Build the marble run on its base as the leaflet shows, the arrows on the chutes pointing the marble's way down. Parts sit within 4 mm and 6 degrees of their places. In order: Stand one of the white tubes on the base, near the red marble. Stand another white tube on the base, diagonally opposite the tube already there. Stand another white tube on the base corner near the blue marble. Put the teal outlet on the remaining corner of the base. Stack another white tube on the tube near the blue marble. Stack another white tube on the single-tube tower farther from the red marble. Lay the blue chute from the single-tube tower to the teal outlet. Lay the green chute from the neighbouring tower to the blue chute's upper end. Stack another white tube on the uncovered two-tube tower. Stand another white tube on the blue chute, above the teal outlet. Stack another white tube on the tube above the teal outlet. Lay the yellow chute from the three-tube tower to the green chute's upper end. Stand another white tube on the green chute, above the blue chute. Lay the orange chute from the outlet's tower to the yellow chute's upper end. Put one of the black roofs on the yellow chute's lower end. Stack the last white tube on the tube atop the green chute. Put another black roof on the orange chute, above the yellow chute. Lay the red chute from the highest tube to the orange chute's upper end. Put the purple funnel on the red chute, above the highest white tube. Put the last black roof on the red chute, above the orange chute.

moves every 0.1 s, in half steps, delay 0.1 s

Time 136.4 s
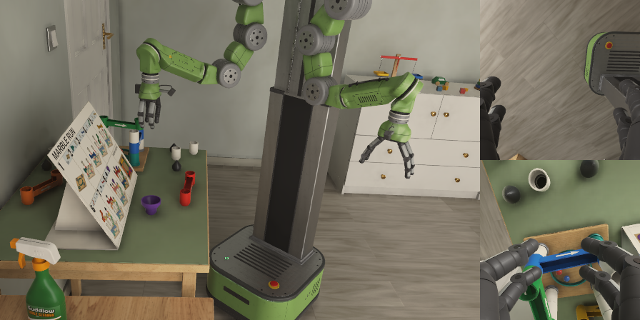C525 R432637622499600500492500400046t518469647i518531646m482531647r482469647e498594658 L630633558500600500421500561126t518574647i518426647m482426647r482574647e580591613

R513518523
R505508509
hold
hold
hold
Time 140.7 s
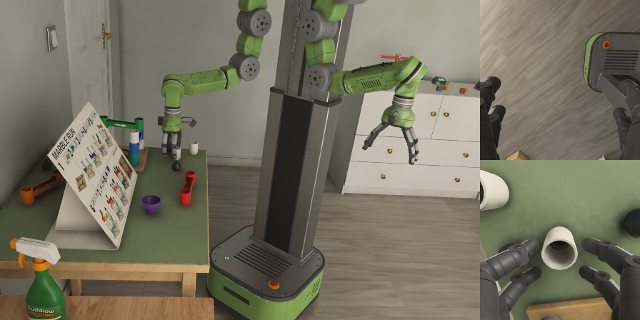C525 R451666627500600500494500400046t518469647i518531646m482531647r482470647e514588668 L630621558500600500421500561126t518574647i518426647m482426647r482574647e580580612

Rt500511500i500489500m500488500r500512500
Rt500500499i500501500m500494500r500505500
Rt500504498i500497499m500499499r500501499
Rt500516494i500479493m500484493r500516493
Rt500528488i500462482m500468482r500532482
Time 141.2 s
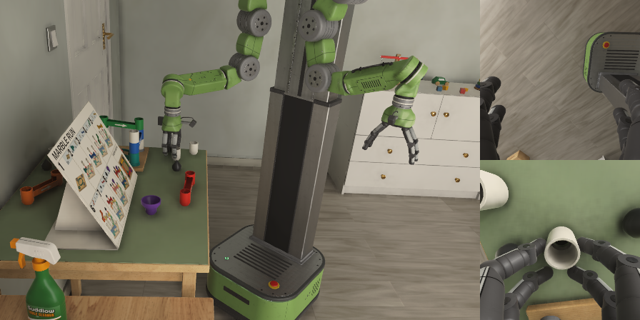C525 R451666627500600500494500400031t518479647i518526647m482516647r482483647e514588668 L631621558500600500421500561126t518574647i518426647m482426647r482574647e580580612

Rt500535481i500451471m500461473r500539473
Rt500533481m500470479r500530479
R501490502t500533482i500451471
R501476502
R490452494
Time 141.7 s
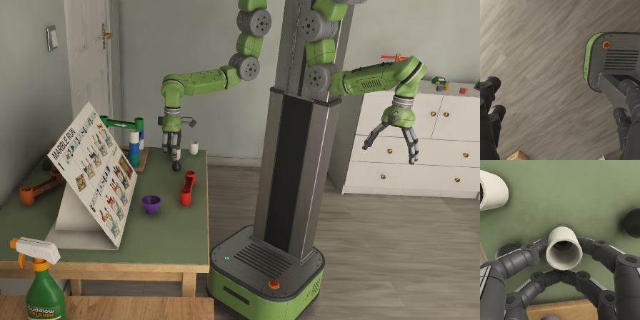C525 R451666627500600500494500400026t518483646i518525647m482505641r482495641e514588668 L630621558500600500421500561126t518574647i518426647m482426647r482574647e580580612

R472426483
R452410472
R437410462
R428414453
R422416452
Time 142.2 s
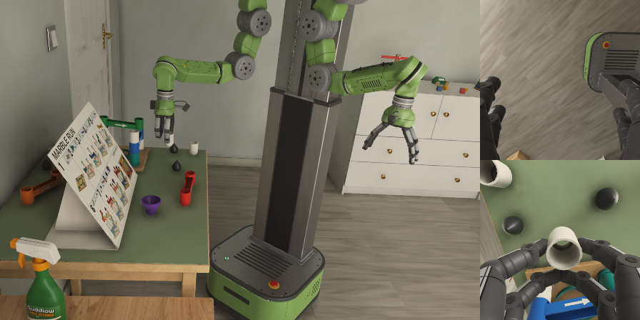C525 R442648622500600500494500400026t518483646i518525647m482505641r482495641e507586663 L631621558500600500421500561126t518574647i518426647m482426647r482574647e580580612

R422418450
R421422448
R422434447
R426450450
R439466456
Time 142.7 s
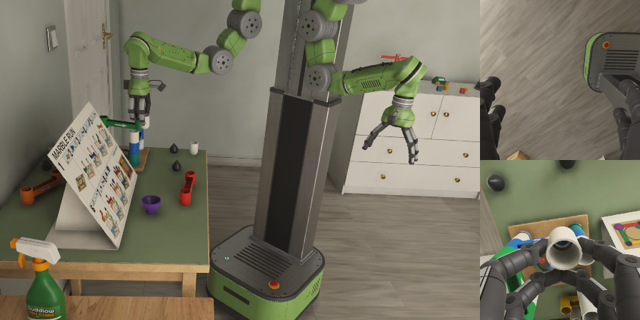C525 R422629609500600500494500400026t518483646i518525647m482505641r482495641e486580650 L630621558500600500421500561126t518574647i518426647m482426647r482574647e580580612

R460480470
R480490484
R493496495
hold
hold
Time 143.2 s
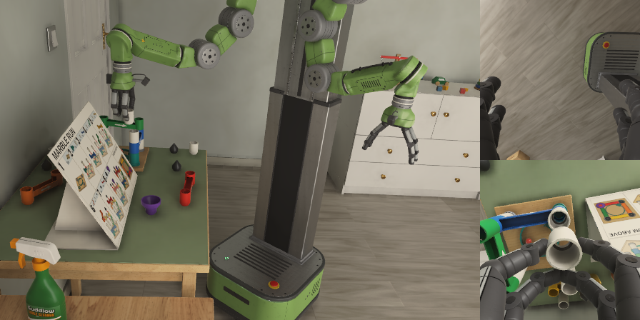C525 R412624601501600500494500400026t518483646i518525647m482505641r482495641e476574643 L630621558500600500421500561126t518574647i518426647m482426647r482574647e580580612

hold
hold
R505502502
R509506504498500501500
R512510505
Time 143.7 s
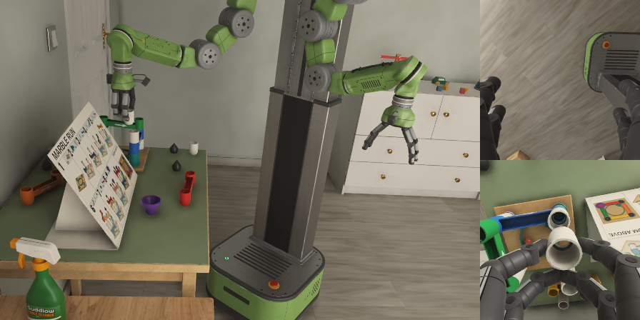C525 R413624602500600500494500400026t518483646i518525647m482505641r482495641e476574643 L630621558500600500421500561126t518574647i518426647m482426647r482574647e580580612

R515510506497500499500
R514512504497500499500
R514512504
R511514503498500501500
R508512502
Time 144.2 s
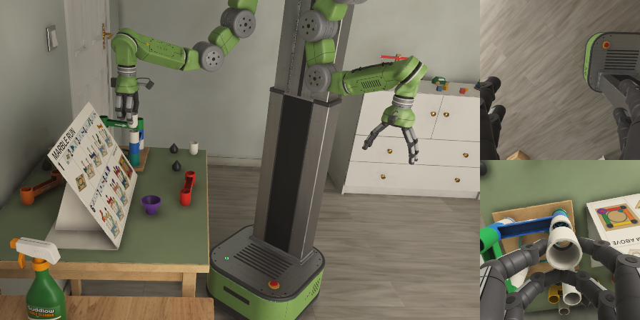C525 R415627602500600498494498400026t518483646i518525647m482505641r482495641e479577645 L630621558500600500421500561126t518574647i518426647m482426647r482574647e580580612

R504510503
R504508503
R503510501
R503512501
R501514502t500532483i500451470
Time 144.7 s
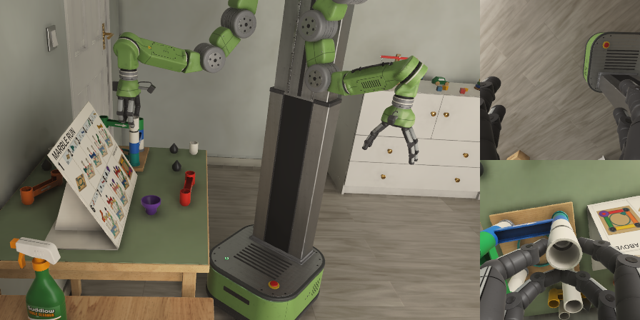C525 R416631602500600498494498400026t518483646i518525647m482505641r482495641e480578646 L630621558500600500421500561126t518574647i518426647m482426647r482574647e580580612

R501516502
R501520502
R503522501
R504520503
hold
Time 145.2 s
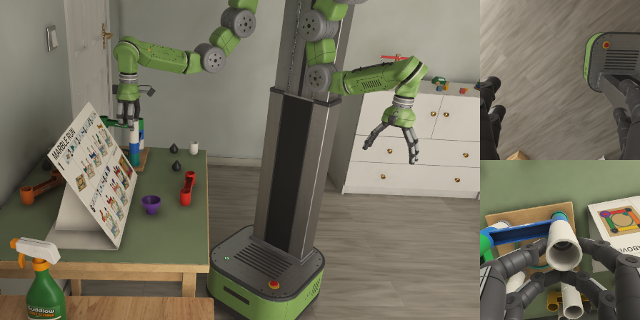C525 R416633602500600497494497400026t519482646i518524646m482505641r482495641e480578646 L631621558500600500421500561126t518574647i518426647m482426647r482574647e580579612

hold
hold
R502510503t500517493i500472489m500484491r500516491 L497498499
R503502505t500501500i500500501m500499500r500501500
R502502503t500499500i500501500m500501500r500499500
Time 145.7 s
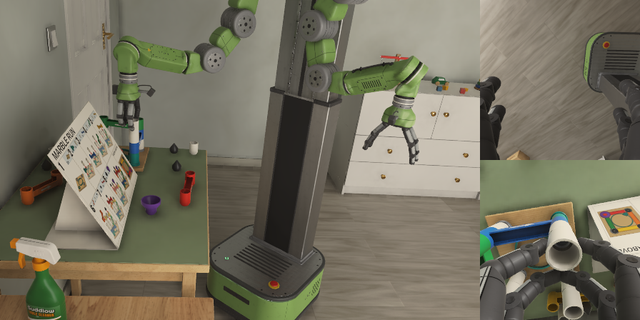C525 R416633602500600497494497400027t519482646i518525646m482505641r482495641e480578646 L631621558500600500421500561126t518574647i518426647m482426647r482574647e580580612

R502502503t500499500i500501500m500501500r500499500
Rt500498499i500500499m500501499r500499499
Rt500498500i500501500m500502500r500498500
Rt500491500i500507500m500514503r500486503
Rt500490500i500511500m500520504r500481504
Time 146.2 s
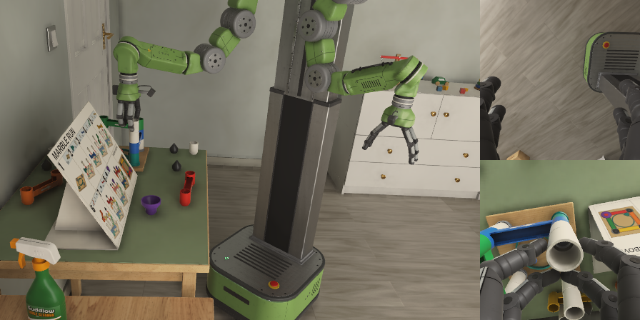C525 R416633602500600498494498400034t519479646i518528647m482508642r482491642e481579646 L630621558500600500421500561126t518574647i518426647m482426647r482574647e580580612

Rt500492500i500509500m500518504r500482504
Ri500502500m500512502r500488502
R501496502i500497500m500506501
R503484501i500495500r500496500
R503470501i500495500m500502500
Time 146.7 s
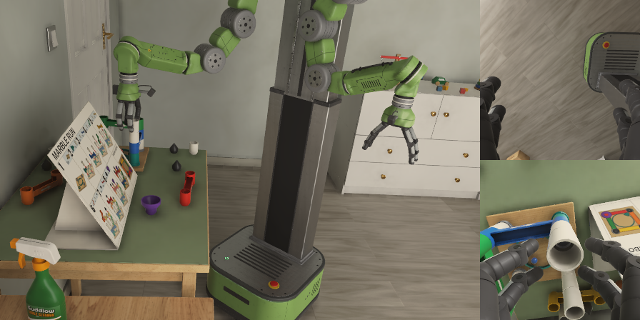C525 R416633603500600498494498400050t519469646i518536647m482529646r482471646e481579646 L630621558500600500421500561126t518574647i518426647m482426647r482574647e580580612

R500462500i500497500
R499460503
R498466505
R494470510
R482472521
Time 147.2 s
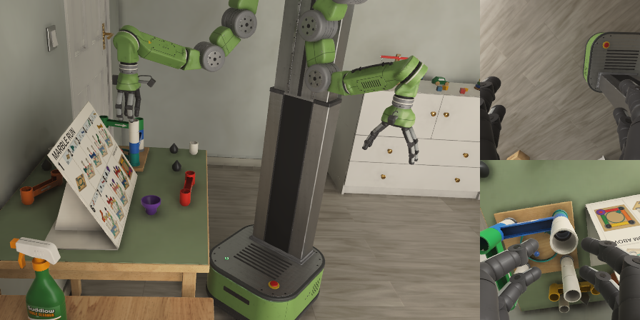C525 R416624603500600498494498400046t519469646i518531647m482531646r482469646e480577646 L630621558500600500421500561126t518574647i518426647m482426647r482574647e580580612

R470472537
R453472559502500499500
R439476575
R436482577504500500500
R442488569
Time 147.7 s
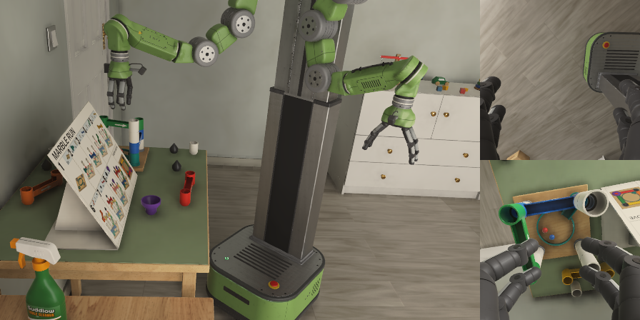C525 R407618614500600498494498400046t519469646i518531647m482531646r482469646e474573648 L630621558500600500421500561126t518574647i518426647m482426647r482574647e580580612

R459492550
R476494532
R492496514
R500496504
R503498501
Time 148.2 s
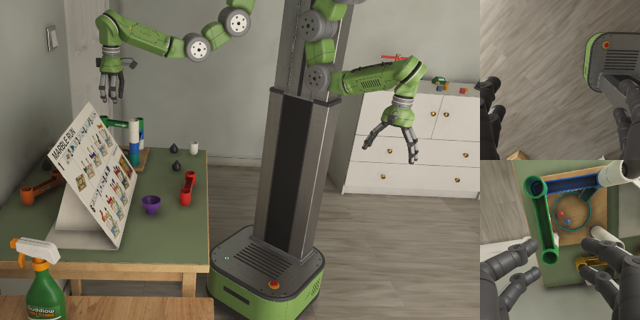C525 R397617625501600500494500400046t519469646i518531647m482531646r482469646e468570650 L630621558500600500421500561126t518574647i518426647m482426647r482574647e580580612

hold
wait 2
B502501499
B508504496
B517508491
B526512486
